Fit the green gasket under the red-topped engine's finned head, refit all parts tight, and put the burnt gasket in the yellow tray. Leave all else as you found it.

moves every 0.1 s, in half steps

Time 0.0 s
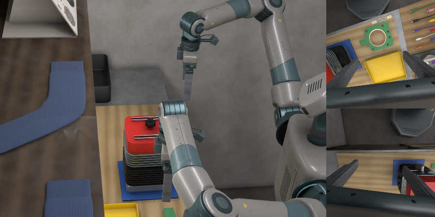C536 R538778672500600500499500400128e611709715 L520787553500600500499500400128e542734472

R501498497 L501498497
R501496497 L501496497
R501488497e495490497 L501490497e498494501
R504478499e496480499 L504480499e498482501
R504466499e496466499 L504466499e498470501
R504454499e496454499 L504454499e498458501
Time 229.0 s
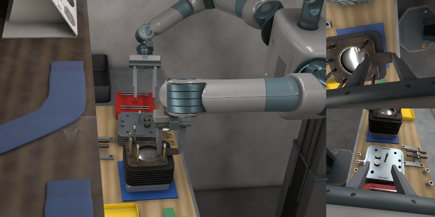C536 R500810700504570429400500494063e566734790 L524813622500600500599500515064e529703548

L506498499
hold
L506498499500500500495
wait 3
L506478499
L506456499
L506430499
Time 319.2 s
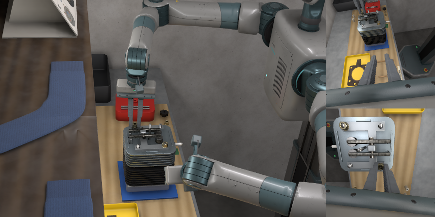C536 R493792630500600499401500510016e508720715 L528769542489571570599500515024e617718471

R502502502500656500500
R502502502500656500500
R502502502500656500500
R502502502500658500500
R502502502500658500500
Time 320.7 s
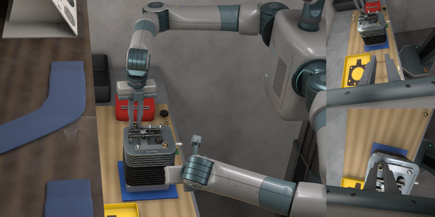C536 R493792630499600500598501521016e508726714 L528769542489571570599500515024e617718471

hold
hold
R502498502
hold
hold
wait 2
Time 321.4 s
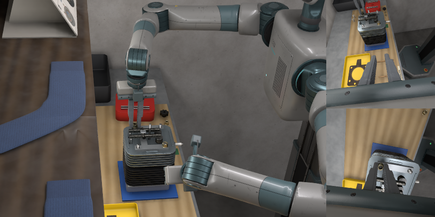C536 R493792630499600500598500519016e508726714 L528769542489571570599500515024e617718471

R502500502500454500510
R502502502500408500509
R502502502500368500500
R504500503500352500500
R504498503500346500500
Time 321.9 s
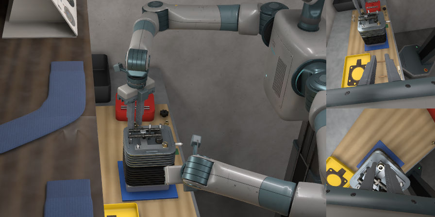C536 R493792630499600500566500575025e508725714 L528769542489571570599500515024e617718471

R504498503500344500500
R502498502500344500500
R502498502498344500500
R502498502498344500500e498486498
R502498502498344500500
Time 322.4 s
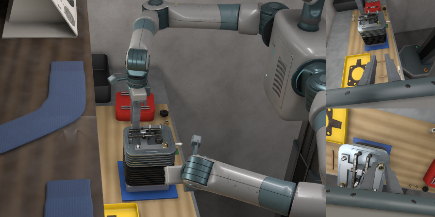C536 R493792630500600500468500595025e508724715 L528769542489571570599500515024e617718471

R502498502498344500500
R502498502498344500500
R502498502498344500500
R502498502500346502500
R504498503500346502500
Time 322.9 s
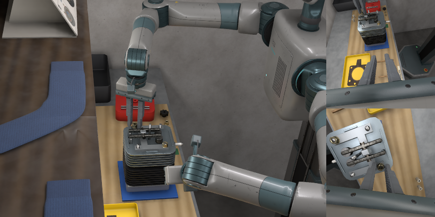C536 R493792630500600499402500521025e508722715 L528769542489571570599500515024e617718471

R504498503500344502500
R504498503500344500500
R501498504500344500500e499492496
R501498504500344500500
R502498502500344500500
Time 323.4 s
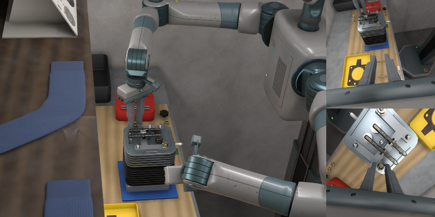C536 R493792630500600500432500426025e508720715 L528769542489571570599500515024e617718471

R502498502500344500500
R504500503500344498500
R502500502500344498500
R502500502500344500500e499488496
R502498502498348500500
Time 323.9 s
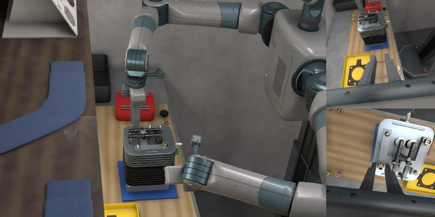C536 R493792630501600501529500404025e508719714 L528769542489571570599500515024e617718471

R502498502498382500500
R501496504500430500475
R501498504500504500500
R504498503500572500500
R504498503500620500500
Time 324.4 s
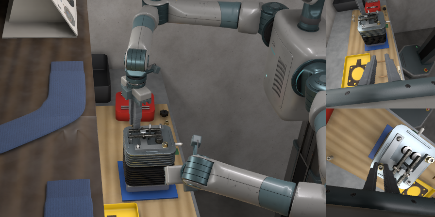C536 R493792630501600500547500412016e508718714 L528769542489571570599500515024e617718471

R504498503500644500500
R504498503500652500500
R504498503500654500500
R504498503500656500500
R502498502500656500500
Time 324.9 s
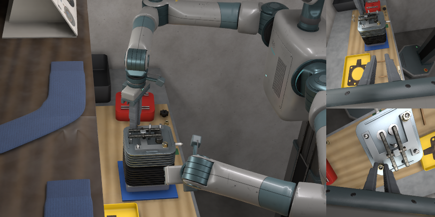C536 R493792630500600500450500413016e508720715 L528769542489571570599500515024e617718471

R502498502500656500500
R502498502500656498500e499502494
R502498502500656500500
R502498502500656500500
R502498502500656500500
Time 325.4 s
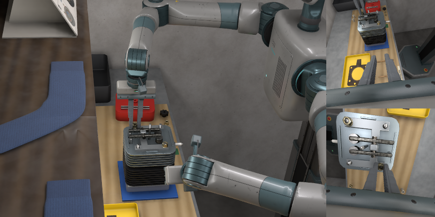C536 R493792630500600499400500499016e508720715 L528769542489571570599500515024e617718471

R502498502500656500500
R502498502500656500500
R502498502500656500500
R502498502500656500500
R502498502500656500500
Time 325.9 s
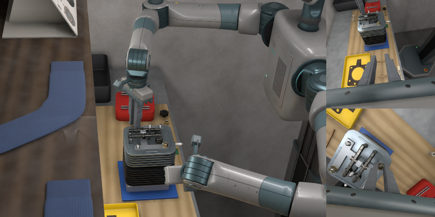C536 R493792630499600499440500580016e508723715 L528769542489571570599500515024e617718471

R502498502500656500500
R502498502500656500500e499506492
R502498502500656500500
R502498502500656500500
R502498502500656500500
